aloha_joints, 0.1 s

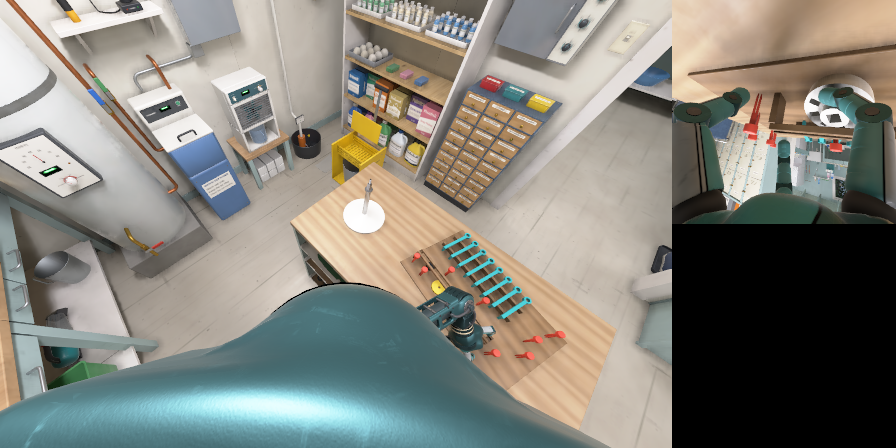R joints 55 14 68 -44 -86 -28, 232 -431 856, 5 -59 -81, 98 -13 15, 90, tips 0 -53 153, 46 27 152, -46 26 153. Torso joints 813. Base. Head 8 58. Camera 99 9 1693, 52 7 -85, 14 -99 0
[0.967, 0.238, 1.194, -0.775, -1.504, -0.484, 0.61, 0.000, -0.053, 0.153, 0.046, 0.027, 0.152, -0.046, 0.026, 0.153, 0.813, 0.000, 0.000, 0.000, 0.137, 1.014]

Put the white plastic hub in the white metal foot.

[0.987, 0.180, 1.258, -0.789, -1.504, -0.517, 0.62, 0.000, -0.053, 0.153, 0.048, 0.028, 0.152, -0.046, 0.026, 0.153, 0.813, 0.000, 0.000, 0.000, 0.137, 1.014]
